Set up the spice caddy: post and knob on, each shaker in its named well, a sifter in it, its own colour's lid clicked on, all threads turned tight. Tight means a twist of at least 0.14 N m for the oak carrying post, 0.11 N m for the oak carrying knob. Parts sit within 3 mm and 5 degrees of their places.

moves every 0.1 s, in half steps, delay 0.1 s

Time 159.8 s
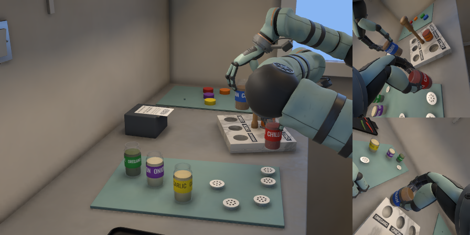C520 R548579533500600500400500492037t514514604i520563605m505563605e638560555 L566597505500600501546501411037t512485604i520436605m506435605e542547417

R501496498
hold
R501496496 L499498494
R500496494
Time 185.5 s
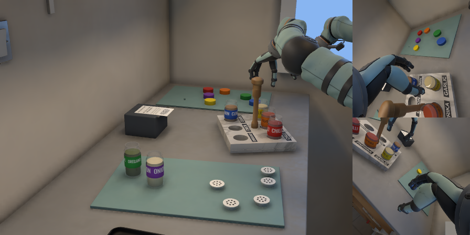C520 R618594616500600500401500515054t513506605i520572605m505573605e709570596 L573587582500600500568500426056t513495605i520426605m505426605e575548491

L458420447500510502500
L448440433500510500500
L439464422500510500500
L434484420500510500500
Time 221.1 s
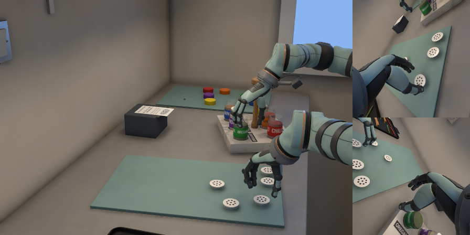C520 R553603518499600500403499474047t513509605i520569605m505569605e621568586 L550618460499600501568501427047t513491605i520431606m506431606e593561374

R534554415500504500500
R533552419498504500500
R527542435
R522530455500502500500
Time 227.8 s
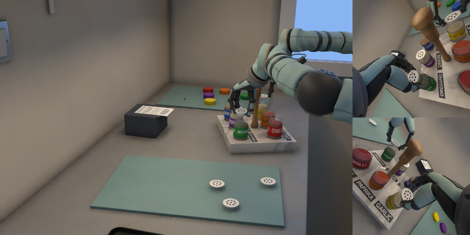C520 R573600583499600499402498478033t513515605i520562606m505561606e666564612 L550601542499600501567501426030t513483605i520441605m506439606e574558449

hold
L501498498
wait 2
R501500498 L501502496
R502504500 L501506496
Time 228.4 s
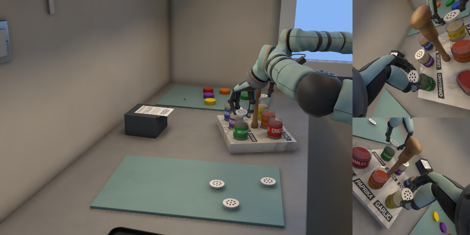C520 R573601584499600499402498478033t513515605i520562606m505561606e666564612 L550602542499600501567501426030t513483605i520441605m506439606e574559450

R502510500 L501506496
R501514498e498500500 L501504498
R503510495 L503502497
R501502498
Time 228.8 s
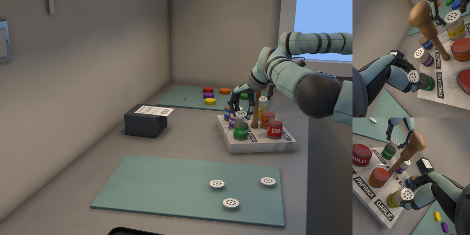C520 R573604584499600500402498478033t513515605i520562606m505561606e667564612 L550603542499600501567502426030t513483605i520441605m506440605e574559449

hold
L501502498
hold
hold
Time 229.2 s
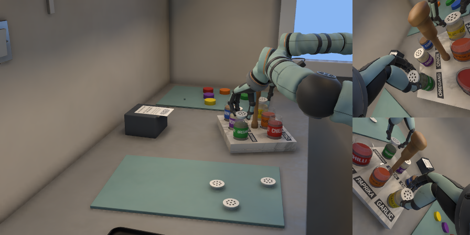C520 R573604584499600499402498478033t513515605i520562606m505561606e667564612 L550603542499600502567502426030t513483605i520441605m506440605e574560449

hold
R502498500
hold
hold
hold
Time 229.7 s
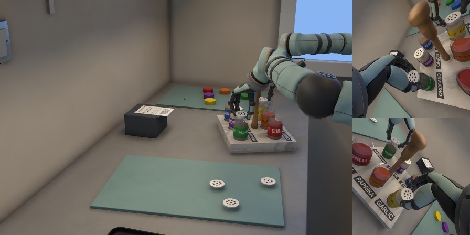C520 R574604584498600499402498478033t513515605i520562606m505561606e667564612 L550603542499600502567502426030t513483605i520441605m506440605e574560449

hold
L501500498t500499500
Lt500501500i500499500m500499500
Lt500502500i500498500m500498500
L501496496t500502500i500497500m500497500
L501492496t500503500i500497500m500496500
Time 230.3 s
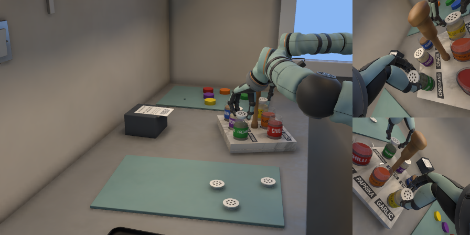C520 R574604584499600499402498478033t513515605i520562606m505561606e667564612 L550603542499600501567502426032t512484605i520439605m506439605e574560449

L501492498t500506500i500494500m500494500
Lt500506500i500493500m500494500
hold
hold
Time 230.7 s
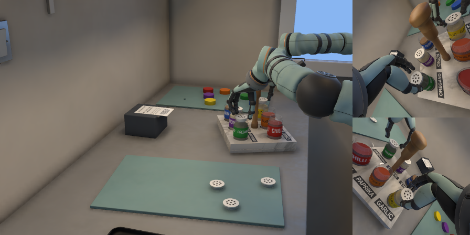C520 R574604584498600499402498478033t513515605i520562606m505561606e667564612 L550602542499600501567501426044t512489605i521433605m506433605e574559449

R501498498500502500500t499501500m500500499 L501480496
Ri500499500m500500499 L498462492500498500500
R501498498502502500500t500499500i500501500m500501500 L489450480
Rt500499500i500502500m500502501 L474446463500498500500
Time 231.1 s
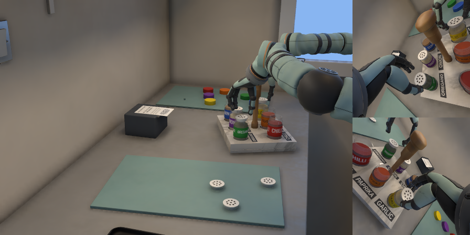C520 R574604584499600499402498479034t513515605i520562606m505561605e667564612 L550597541499600501568501427047t512491605i521431605m506431605e574557449

Rt500498500i500503500m500502501 L457454443500498500500
R500492498t500497500i500503500m500503500 L445464427e491490449
R501470496t500494500i500505500m500506500 L440478418
R503446495i500505500m500506500 L443490413
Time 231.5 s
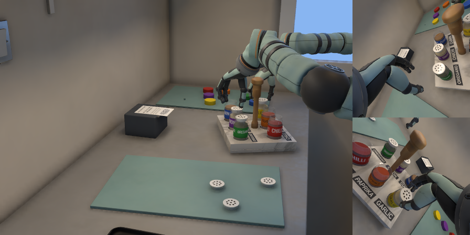C520 R573603584499600500402499480039t513513605i520565606m505564606e667564612 L539589528499600501569501427047t512491605i521431605m506431605e573554440

R502420491t500497500m500504500 L453502411
R499398486 L460510407500502500500
R497394472500498500500 L470518404
R495400456 L478526403500502500500
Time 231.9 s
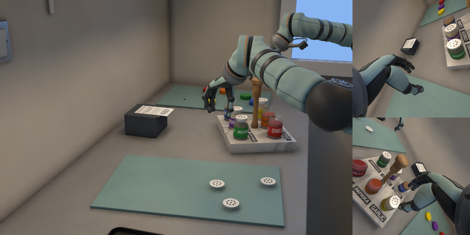C520 R573585582499600500402499479047t513509605i520569606m505569606e665560611 L529590509499600502568502427047t512491605i521431605m506431605e571556424

R493418438500498500500 L488534402
R490444420500496500500 L495540406500502500500
R488474404500496500500 L502544409
R486498394500496500500 L506546408498502499500
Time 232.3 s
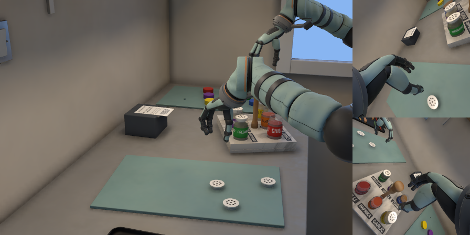C520 R571571570499600500403499477047t513509605i520569606m505569606e656554607 L526597490499600502567502426047t512491605i521431605m506431605e573562405

R485516392500496500500 L510546409
R486528394500496500500 L513548412e534510432
R487534398499496502500 L518550415
R489540400499496502500 L522548422500498498500
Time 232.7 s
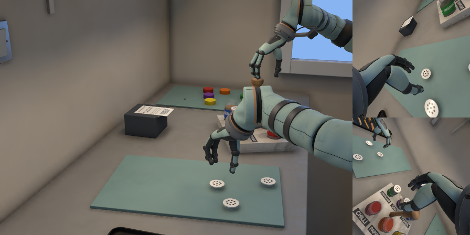C520 R568574547499600501403500475047t513509605i520569606m505569606e643552600 L528609470499600501566502425047t512491605i521431605m506431605e580565388

R490548403498496500500 L519540437
R489552408498496500500 L514528457500498500500
R488558412500496500500 L509514479
R489562416500496500500
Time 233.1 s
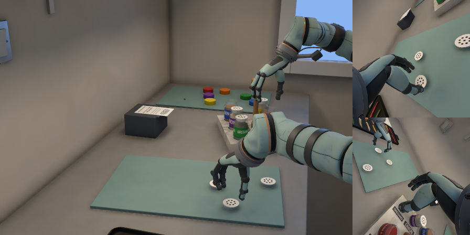C520 R564586523499600500404499472047t513509605i520569606m505569606e631554592 L532618456499600501568502426047t512491605i521431605m506431605e588567377

R492564418498496500500
R491566416498496500500
R491566416
R491564414499496502500
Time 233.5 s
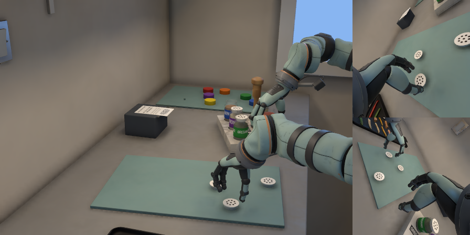C520 R562601504500600500405500469047t513509605i520569606m505569606e619560580 L532619456499600501568501426047t512491605i521431605m506431605e589567376

R491560414
R490558418500496502500
R494546434
R497532453498498500500
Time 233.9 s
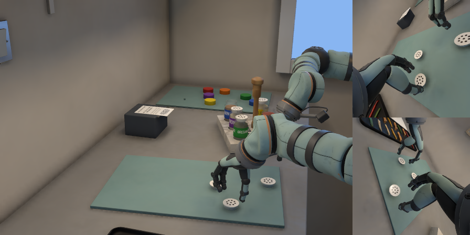C520 R559614487499600500406499467047t513509605i520569606m505569606e609568565 L532619456499600501568501426047t512491605i521431605m506431605e589567377

R499514478
R501502496
hold
hold
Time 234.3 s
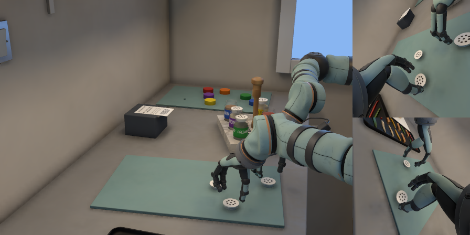C520 R559618481499600500406499466047t513509605i520569606m505569606e607571559 L532618456499600501568501426047t512491605i521431605m506431605e589567377

hold
hold
R503496503
R503496505 L505496503
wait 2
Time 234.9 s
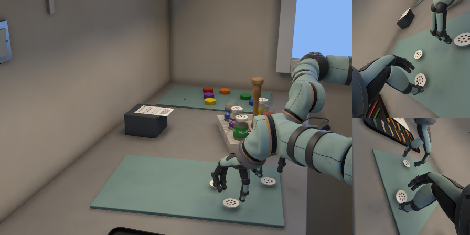C520 R559618481499600500406499466047t513509605i520569606m505569606e607571560 L532618456499600501568501426047t512491605i521431605m506431605e589567377

hold
R504510499 L502512501
R501524498 L502524501
R501528498 L500526502
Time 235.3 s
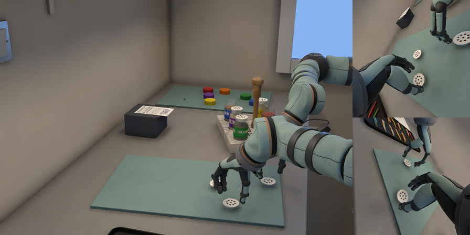C520 R559620481499600500406499466047t513509605i520569606m505569606e607572560 L532621456499600501568501426047t512491605i521431605m506431605e588567377

R502522500 L502524500
R502512501 L504514499
hold
hold
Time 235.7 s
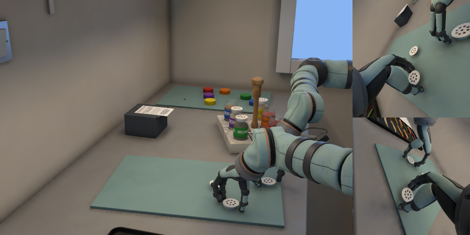C520 R558625481499600500406499466047t513509605i520569606m505569606e607576559 L532625456499600501568501426047t512491605i521431605m506431605e588570377

hold
Ri500497500m500497500 Lt500495499i499503500m500502500
Rt500506500i500495500m500495500 Lt500493499i499505500m500505500
Rt500508500m500495500 Lt500494500
Rt500503500i500495500m500495500 L502494501t500496500i500505500m500504500
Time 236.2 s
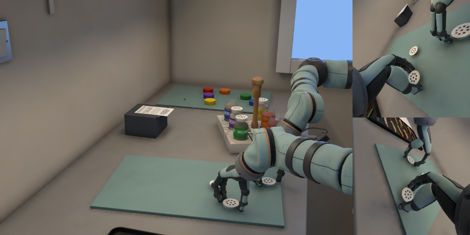C520 R558625481499600500406499466042t513511605i520566606m505566606e607576559 L532625456499600501568501426039t512486604i520434605m506434605e588570377

Rt500504500 Li500501500m500501500
Rt500504499i500496499m500497499 L502496501t501493499i500503500m500502500
Rt500502500i500499500m500499500 Lt500499500i500501500m500501500
Rt500501500 Lt500496500i500503500m500503500
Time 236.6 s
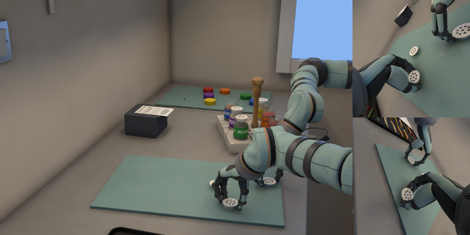C520 R558625481499600500406499466033t513516605i520562605m505562605e607576559 L532625456499600501568501426033t513483604i520437605m506436605e588569377

Rt499501499 Lt500493499i500504499m500505499
Lt501491498i500505499
Rm500500499 Lm500505499
Lt500495499m500504499
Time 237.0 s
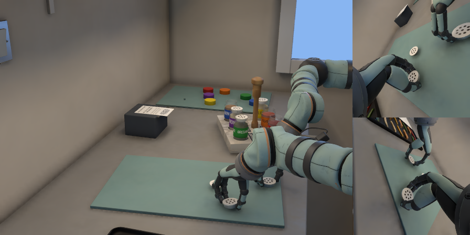C520 R558625481499600500406499466034t512516604i520562606m505562606e607576559 L532625456499600501568501426029t513480604i520439605m506438605e588570377

Lt500498500i500502500m500503500
Lt500499500m500502500
R502494501t500502500 Lt500499500i500501500
R500484502500502500500 Lt500499500m500501500
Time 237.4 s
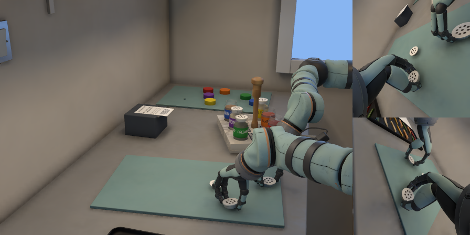C520 R558625481499600500406499466034t512516604i520562606m505563605e607576559 L532625456499600501568501426030t513481604i520440605m506438605e588570377

R493476506500504500500t501502500 Lt500499500i499500500
R469482516500508500500m500499500 Lt500499500
R443492527500512500500 L502494501t500499500
R424502535500516500500i499499499 L503478503
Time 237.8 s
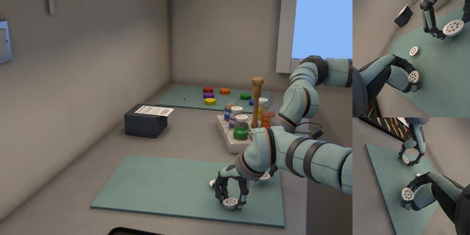C520 R553622483499600500405499470033t513516604i520562606m505563605e607574559 L532625456499600501568501426031t513482604i520439605m506438605e588569377

R414504542500518502500 L504460507t500499500
R417498554500516502500 L514446523500502500500i501500500
R425488564500514502500t500502501m500499501 L525440543500504500500
R443476578 L534444564500504500500t500499500
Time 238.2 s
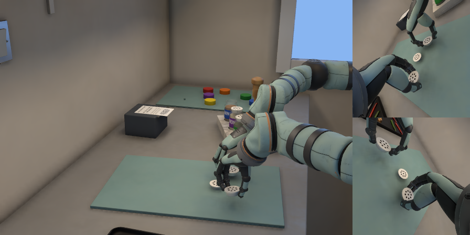C520 R535622493500600500402500482033t513516604i520562605m505562605e606576555 L534617459499600501567501426031t513483604i520439605m506438605e588567378

R461466590500504502500i500499500 L543452580500504500500
R474456595t500502500e513482542 L547460587500504500500
R487450596500498502500e516480548 L547466589500504500500e466486560
R499448593500494502500t500502499m500499499e519484551 L547470587500504500500
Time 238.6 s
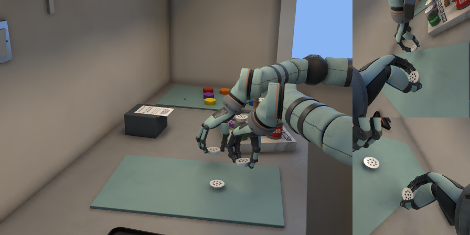C520 R526615512499600500401499485033t513516605i520562605m505562606e607574561 L542607476499600501565501424031t513483604i520439605m506438605e582564386

R506446591500494500500i501499500 L547470589
R511448592500494500500 L549474589502504500500
R513448594500492500500 L547474589
R519454594500492500500 L547476589500504500500
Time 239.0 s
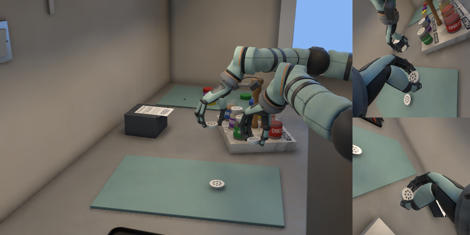C520 R527604532499600500402499479033t513516605i521562605m505562605e613570574 L552602496500600501563501422031t513483604i520439605m506438605e575560401

R524460595500492500500 L547476589500504500500
R528466596500492500500 L549478589500504500500
R535476597500492500500t499502499i499499500 L549482589502504501500
R540486595500492500500 L549492589502504501500
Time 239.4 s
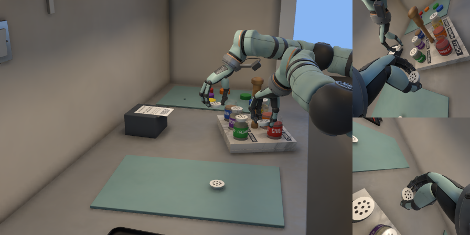C520 R532596554498600499404498473033t513516605i521562605m505562605e621568585 L562597516500600501560501420031t513483604i520439605m506438605e572556420

R546498592500492500500i499499501 L547498589
R551510588502494500500 L547506587500504500500
R551518580501494498500t500502500e551510541 L546510583
R544520561500496498500 L537510565502502501500
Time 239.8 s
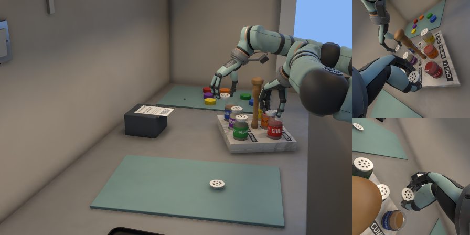C520 R540597572498600500405498469033t512517604i520562606m505562605e632570597 L571598533500600500559500419031t513483604i520439605m506438605e573555440

R533516539500496500500 L525510543502502501500
R517506516i500499499 L513504519502502500500
Rt501502500
R501496496m501499499
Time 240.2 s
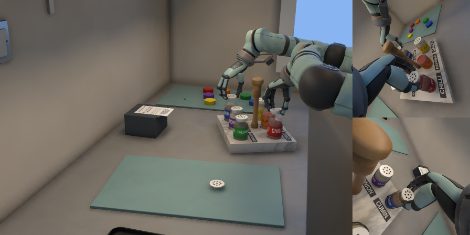C520 R547601582498600499406498466033t512516604i520562606m505562605e640572603 L577600545500600501557501418031t513483604i520439605m506438605e575556451

hold
hold
Rm500499500
Rt500502500
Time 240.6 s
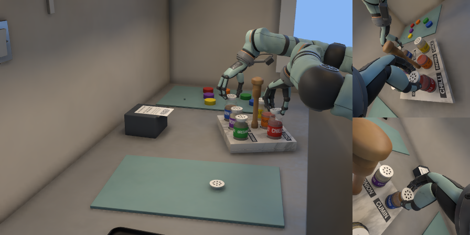C520 R547601582499600500406498466033t513516604i520562605m506562605e640572603 L577600545500600501557501418031t513483604i520439605m506438605e575556451

R503496495
R502496493m499499500 L500498494
hold
L501496498
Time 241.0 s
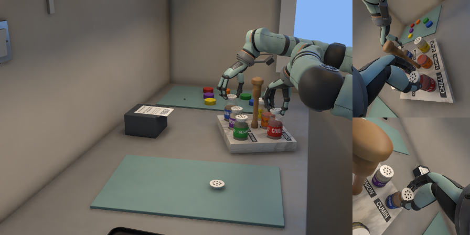C520 R547601582499600500406499466033t513516604i520562605m506562605e640572603 L576601544500600501557501418031t513483604i520439605m506438605e575556451

R501496498t500502500
R502498500 L501498498
R504500499 L503504497
R504504499 L503510497
R503508497 L503514497
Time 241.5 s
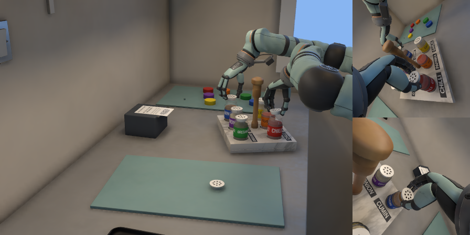C520 R547601582499600500406498466033t513516605i520562605m505562605e640572603 L576601544500600501557501418031t513483604i520439605m506438605e575556451

R503510497 L503512497
R501510498 L501504498
R501506498
Rt500503500m500499501
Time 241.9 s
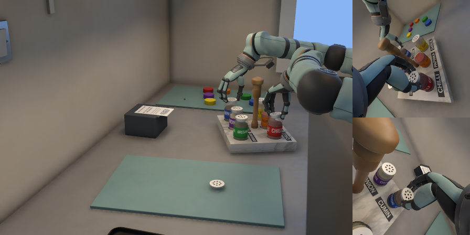C520 R548603582499600500406498466033t513516605i520562605m505562605e641573603 L577604544500600501557501418031t513483604i520439605m506438605e575558451

Ri500499500
hold
hold
Rm501499500
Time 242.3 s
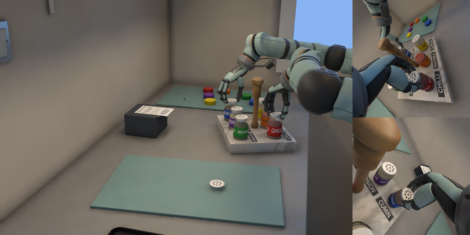C520 R548604582498600500406498466033t513517605i520562605m505562606e641574603 L577604544500600501557501418031t513483604i520439605m506438605e575558451

Lt500499500m500501500
Rm501498499 Lt501500500m500501500
Lt500501500i500499500m500499500
Lt500502500i500498500m500498500
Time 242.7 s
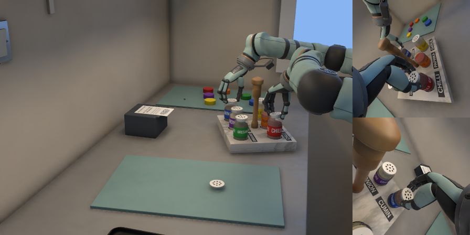C520 R548604582499600500406498466033t513517605i520562605m506563606e641574603 L577604544500600501557501418031t513483604i520439605m506438606e575558451

Rm499499499 Lt500503500i500497500m500497500
Lt500504500i500496500m500496500
Lt500506500i500494500m500494500
hold
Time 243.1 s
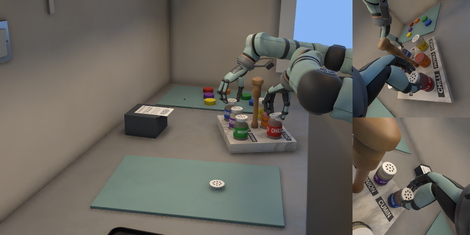C520 R548604582499600500406499466033t513516605i520562605m505562605e641574603 L577604544500600501557501418037t513485604i520436605m506435606e575558451

Lm500497500
Rt501502499m500498500
Li500499500
Ri500498499
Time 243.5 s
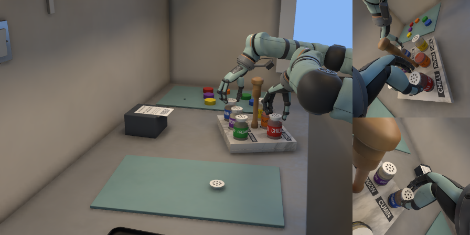C520 R547604582499600500406499466033t513517605i520562605m505563605e641574603 L577604544500600501557501418046t513490604i520432605m506431606e575558451

hold
hold
Rt500502500i500499500
L501492498
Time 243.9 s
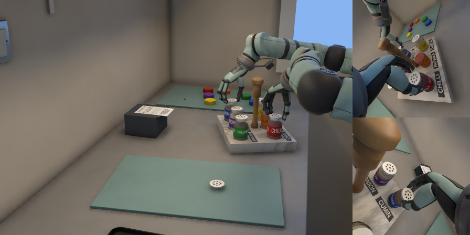C520 R547604582499600500406498466033t513516604i520562605m505562605e641574603 L577604544500600501557501418046t513490604i520431605m506431606e575558451

L501490498
hold
Rt499503500
hold
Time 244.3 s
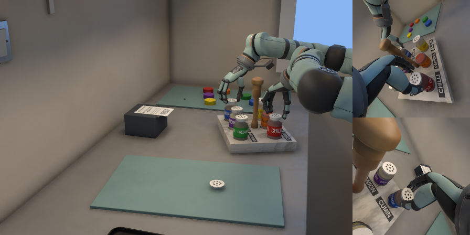C520 R548604582499600500406498466033t513516604i520562605m505562605e641574603 L577603544500600501557501418047t513490604i520431605m506431606e575557451

hold
R501496498500502500500t499496500i500506501m501506500 L501470496
Rt500494500i500508501m501508500 L501442496500498500500
R501496498500502500500t500493500i500508500m501509500 L500418494500496500500
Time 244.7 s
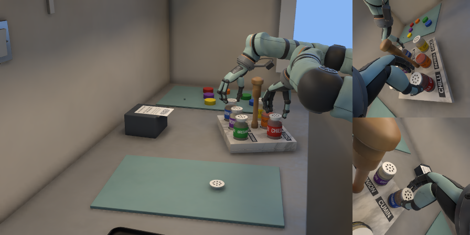C520 R547604582499600500406499466034t512516605i520563605m505563605e641574603 L577601544500600501557501418047t513490604i520431605m506431606e575556451

Ri500503500m500504500 L497400488500494500500
Rt500498500m499500500 L491394482500492500500
R503494495 L488396476500492500500
R501480496 L482398469500492500500
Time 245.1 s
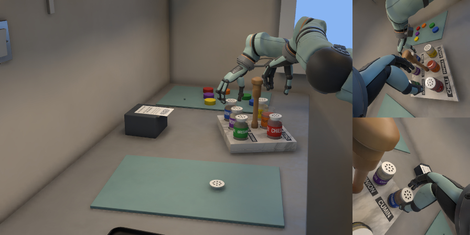C520 R547604582499600499406499467047t512510605i520569606m506570605e641573603 L575581542500600501561501421047t513490604i520431605m506431606e579545449

R500464494500504500500 L478402462500490500500
R494456477500510500500 L472408453500488502500
R488458453500514500500 L466416445500486502500
R480464427502514500500 L459426434500484500500
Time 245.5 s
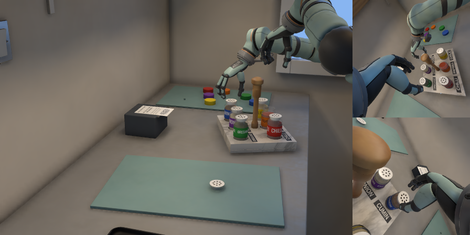C520 R547598580499600499404499470047t512510605i520569606m505569605e639570602 L570560535499600501566501425047t513490604i520431605m506431606e582535444

R470472406502512500500 L451438428500484500500
R468480397500510500500 L444458423500486500500
R469488394500508502500 L437478421500486500500
R471498394500504502500 L437504421498486500500
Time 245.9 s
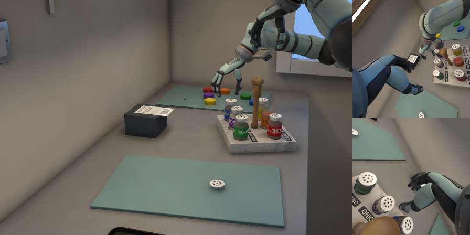C520 R542593565499600500402499479047t512510605i520569606m505569605e630566595 L561548522499600501574502432047t513490604i520431605m506431606e583531434

R476508395500502500500 L440526424498488500500
R482520397 L447546429500490500500
R487532398 L454558431500490502500
R492542403499498502500 L465568435500490500500
